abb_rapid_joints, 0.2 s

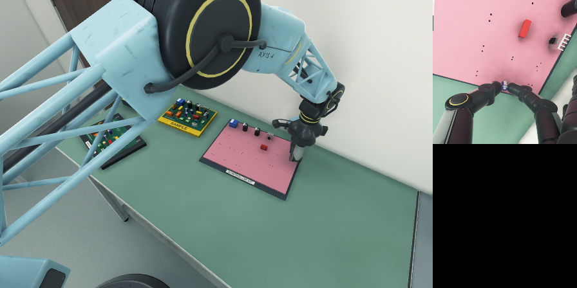R joints 51 61 2 67 1 49 -41, 616 -649 52, 5 0 -100, 98 -17 5, 8, tips 0 -17 175, 30 121 160, 0 14 177, -30 121 160. Torso joints 561. Camera 96 -399 674, 66 4 -75, 7 -100 1
MoveAbsJ [50.8,61.2,1.5,67.5,0.7,49.4,-40.9], vmax, fine, tool0;
g_MoveTo 8.2;
Set_thumb [0.0,-17.3,175.4];
Set_index [30.3,120.9,160.2];
Set_middle [0.0,14.1,177.1];
Set_ring [-30.3,121.1,159.8];
Set_torso [560.9];

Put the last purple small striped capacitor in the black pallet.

MoveAbsJ [49.7,58.2,1.3,70.7,1.0,49.1,-39.3], vmax, fine, tool0;
g_MoveTo 0.0;
Set_thumb [0.0,-10.6,173.0];
Set_index [30.3,113.2,166.0];
Set_middle [0.0,5.4,173.5];
Set_ring [-30.3,113.2,165.7];
